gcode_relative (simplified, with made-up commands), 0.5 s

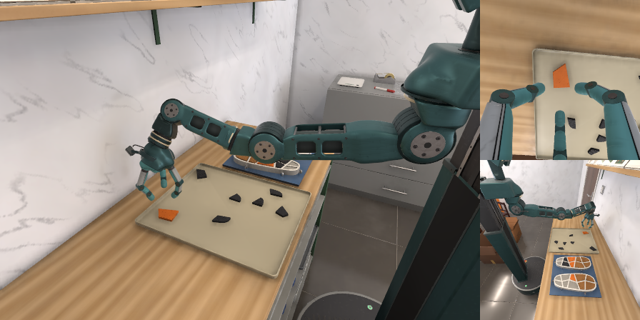R 714 -52 104, 0 0 -100, -70 -72 1, 56, tips 0 -37 152, 32 18 153, -32 18 152. Base. Camera 416 602 622, 9 -85 -51, -99 -11 1

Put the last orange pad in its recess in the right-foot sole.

G91 G1 X0.0 Y-0.1 Z-45.7 A0.0 B0.0 C0.0 S56.9
